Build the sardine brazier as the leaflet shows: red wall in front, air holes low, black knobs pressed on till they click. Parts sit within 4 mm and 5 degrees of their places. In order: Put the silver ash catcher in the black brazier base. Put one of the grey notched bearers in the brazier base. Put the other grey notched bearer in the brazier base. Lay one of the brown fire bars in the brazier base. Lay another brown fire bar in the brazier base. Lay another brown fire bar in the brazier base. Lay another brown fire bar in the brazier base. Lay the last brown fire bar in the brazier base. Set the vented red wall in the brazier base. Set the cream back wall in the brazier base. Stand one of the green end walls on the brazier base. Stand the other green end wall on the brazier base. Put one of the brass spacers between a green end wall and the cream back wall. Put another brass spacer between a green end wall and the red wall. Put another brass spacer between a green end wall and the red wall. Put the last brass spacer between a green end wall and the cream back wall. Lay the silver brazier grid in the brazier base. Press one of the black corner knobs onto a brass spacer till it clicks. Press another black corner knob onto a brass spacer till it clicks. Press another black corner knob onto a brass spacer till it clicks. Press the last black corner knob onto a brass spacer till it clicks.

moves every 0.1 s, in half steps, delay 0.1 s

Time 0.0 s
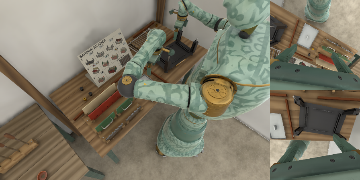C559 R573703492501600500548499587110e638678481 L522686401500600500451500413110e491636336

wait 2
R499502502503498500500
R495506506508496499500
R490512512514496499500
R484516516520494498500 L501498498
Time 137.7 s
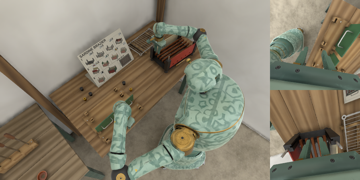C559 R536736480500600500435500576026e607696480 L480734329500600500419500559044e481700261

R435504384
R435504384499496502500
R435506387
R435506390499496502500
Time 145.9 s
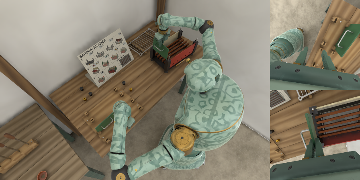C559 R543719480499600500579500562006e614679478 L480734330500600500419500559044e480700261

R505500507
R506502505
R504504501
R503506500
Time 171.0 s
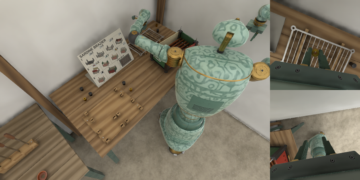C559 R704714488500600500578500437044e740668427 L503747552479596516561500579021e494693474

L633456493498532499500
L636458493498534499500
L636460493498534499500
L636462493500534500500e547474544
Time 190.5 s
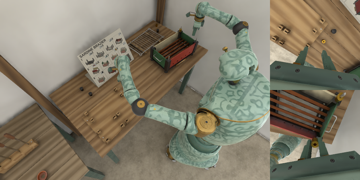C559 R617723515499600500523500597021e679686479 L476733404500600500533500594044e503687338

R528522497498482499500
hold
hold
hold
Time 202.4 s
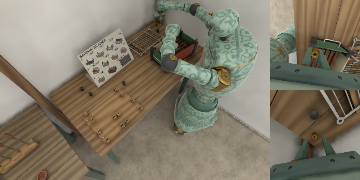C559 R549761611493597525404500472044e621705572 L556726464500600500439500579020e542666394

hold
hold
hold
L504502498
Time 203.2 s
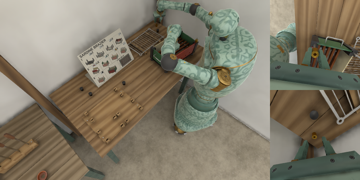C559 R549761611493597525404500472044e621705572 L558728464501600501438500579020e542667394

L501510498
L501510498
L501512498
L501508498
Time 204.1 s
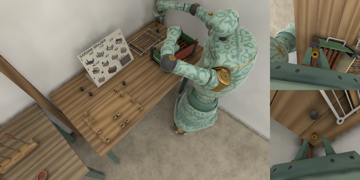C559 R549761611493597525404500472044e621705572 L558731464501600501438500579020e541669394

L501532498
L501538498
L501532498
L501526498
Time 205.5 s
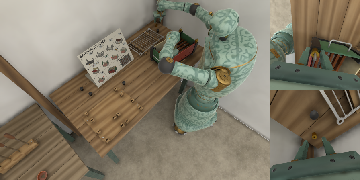C559 R549761611493597525404500472044e621705572 L558741463501600501438500579033e540675395

R502502501 L500494500
R501520511 L500480500
R501542524 L501460498
R500558528 L501436498
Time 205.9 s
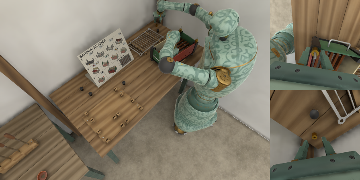C559 R549763613493597525404500472044e620706571 L558738463501600501438500579033e540674395

R498562524 L501424496500500500517
R497552516 L492438472
R498540509 L482464443
R499520504 L470490413
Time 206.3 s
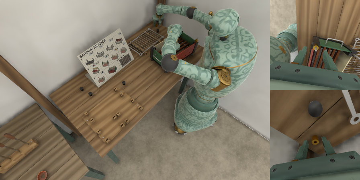C559 R549775617493597524404500472044e615711569 L557725460500600501438499579050e542665391

L463508397
L462520389
L462524389
L463526391497500500500
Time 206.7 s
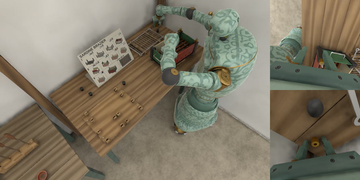C559 R549777618493597525404500472044e614712568 L550727439500600501438499579050e541668370

L465526398
L472522415
L479516434
L488510464
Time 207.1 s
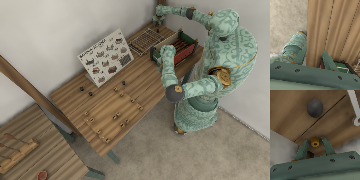C559 R549777618493597525404500472044e614712568 L544732418500600501438499579050e546675347

L497504487
hold
hold
R500498500500500500460 L501500498
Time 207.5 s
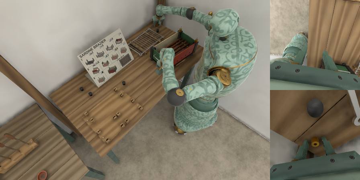C559 R549777618493597525404500472044e614712568 L543733417500600500438500579050e547676345

R500498500500500500460
R500500500500500500477
hold
R501496496500498500500
R498478483500494500500
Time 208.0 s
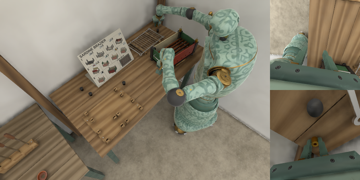C559 R549777618493597525404500472021e614712568 L543733416500600500438500579050e547676345

R495456468500490500500
R491442438499484502500
R487438409499480502500
R485440392500476500500
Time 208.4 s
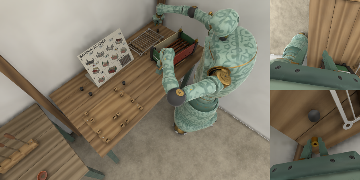C559 R547768609490596524407500464021e621708571 L543733417500600500438500579050e547676345

R484442388498474499500
R483444385498474499500
R482444384498474499500e493478502
R483446382498474499500
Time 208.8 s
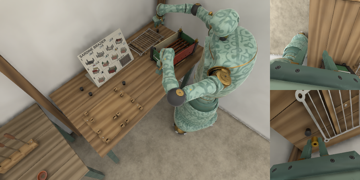C559 R544758589487596523413500450021e624706572 L543733417500600500438500579050e547676345

R483448382498474499500
R481448381498474499500
R481448381498474499500
R483448379498474499500
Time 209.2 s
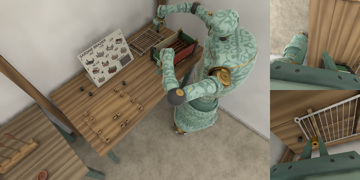C559 R541747565483596520424500435021e620702572 L543733417500600500438500579050e547676345

R483450379500474500500
R483452382500474500500
R481452381500474500500
R483452379498474499500
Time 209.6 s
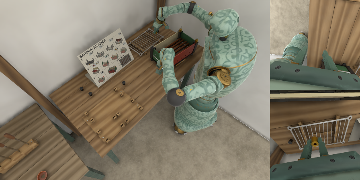C559 R537736537479597516439500421021e605697566 L543733417500600500438500579050e547676345

R483454379498474499500
R485458384499474502500
R485466389499476502500
R487480406499480502500
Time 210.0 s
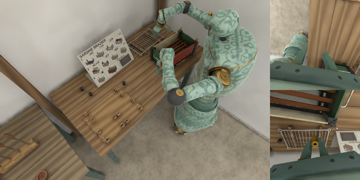C559 R533728516477597512453500412021e595692559 L543733417500600500438500579050e547676345

R490494430498486499500
R495500462500492500500
hold
hold
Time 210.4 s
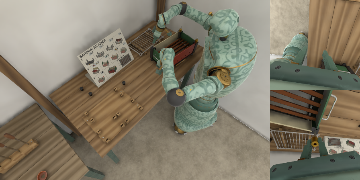C559 R531726501476597510463500407021e587690551 L543733416500600500438500579050e547676345

R502498501
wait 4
R500498500
hold
hold
hold
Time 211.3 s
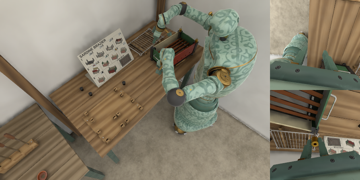C559 R531726501476597510463500407021e587690551 L543733417500600500438500579050e547676345

R500502500
R497506500
R496508502
R496508502
R497510500
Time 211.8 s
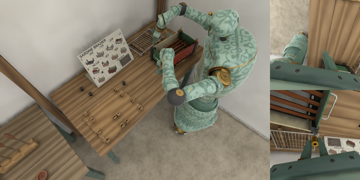C559 R530727501476597510463500407021e586691551 L543733417500600500438500579050e547676345

R498510499
R501512498
R501510498
R503510500
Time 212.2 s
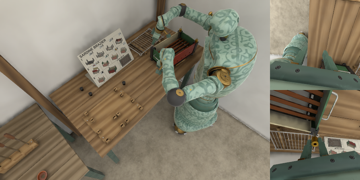C559 R530730501476597510463500407021e586693551 L543733417500600500438500579050e547676345

R502506501
R502504501
hold
hold
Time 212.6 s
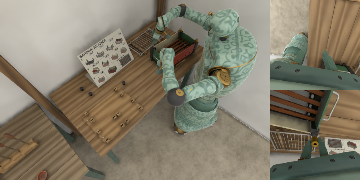C559 R530731501476597510463500407021e586694551 L543733417500600500438500579050e547676345

R501502498
R501520498
R501540498
R501542498
R501532498
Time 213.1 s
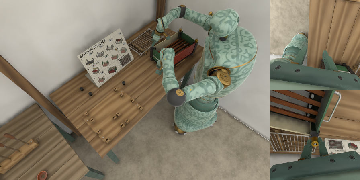C559 R530737501476597510463500407021e587698551 L543733417500600500438500579050e547676345

R503516500
R503506500
hold
hold
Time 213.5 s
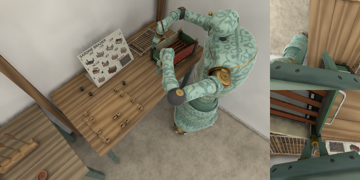C559 R530740501476596510463500407021e587700551 L543733417500600500438500579050e547676345

R501500498
R501498498500500500513
hold
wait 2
R500494500
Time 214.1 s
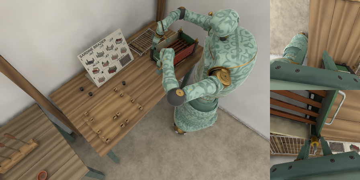C559 R530740501476597510463500407034e587700551 L543733417500600500438500579050e547676345

R500478500
R502458501
R503436500
R502426501500504500526
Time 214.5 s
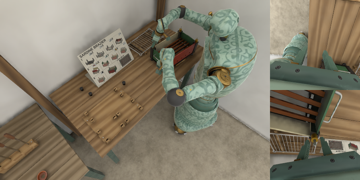C559 R530734501476597510463500407034e587697551 L543733417500600500438500579050e547676345

R500444513500526497500
R500472526498550496500
R498494534497562495500
R498504537495564496500
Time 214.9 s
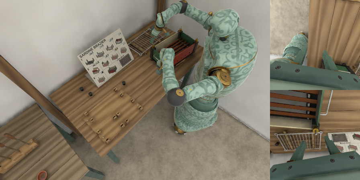C559 R530725505481597515438500422060e587684551 L543733417500600500438500579050e547676345

R498510537495566496500
R498514537497566497500
R498514534497564497500
R498514534497564497500
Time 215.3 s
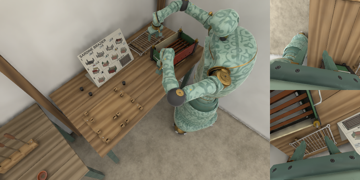C559 R529727512490598518411500454060e587681551 L543733417500600500438500579050e547676345

R499516533496564499500
R498516534496564499500
R498516534496564499500
R497516532494566501500
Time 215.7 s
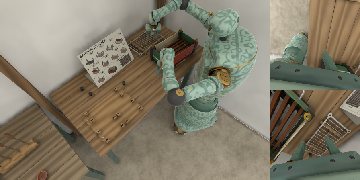C559 R528731519500599517400500498060e588679551 L543733417500600500438500579050e547676345

R496518530496566502500
R496518530496566502500
R496518530496564502500
R497516532496564502500
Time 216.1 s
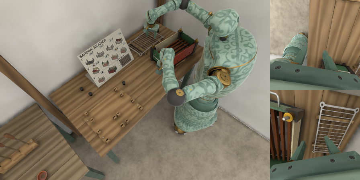C559 R527735526507599512413500550060e589679551 L543733417500600500438500579050e547676345

R496516530495564503500
R496518530496564505500
R496520530497564503500
R496520530499564504500
